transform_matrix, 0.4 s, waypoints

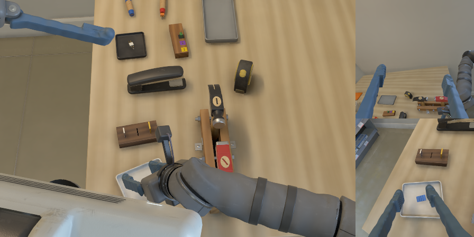R 392 151 837, 25 62 -75, 85 -52 -14, 50. L 390 175 1339, 65 -71 -28, -74 -51 -44, 124. Camera -23 -139 1762, 51 25 -82, 42 -91 -1
right matrix: 0.469 0.846 0.254 0.392 0.596 -0.516 0.616 0.151 0.652 -0.137 -0.746 0.837; gripper: 0.050
left matrix: -0.165 -0.742 0.650 0.390 -0.490 -0.510 -0.707 0.175 0.856 -0.435 -0.279 1.339; gripper: 0.124

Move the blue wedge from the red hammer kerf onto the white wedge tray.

right matrix: 0.469 0.846 0.253 0.379 0.598 -0.515 0.614 0.120 0.650 -0.137 -0.748 0.918
